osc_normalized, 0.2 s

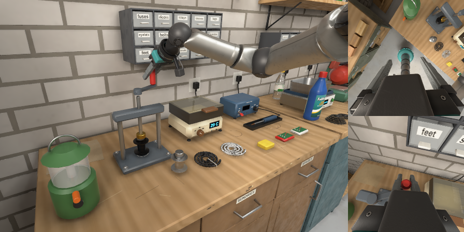R 545 -467 307, 63 -44 -64, -58 -82 0, 21. L 401 -44 524, 0 0 -100, 0 -100 0, 80. Camera 265 253 461, 23 -89 -39, -97 -24 0

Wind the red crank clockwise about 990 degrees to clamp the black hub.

[-0.080, 0.015, 0.000, 0.000, 0.002, -0.021, 0.76, 0.000, 0.000, 0.000, 0.000, 0.000, 0.000, -1.00]
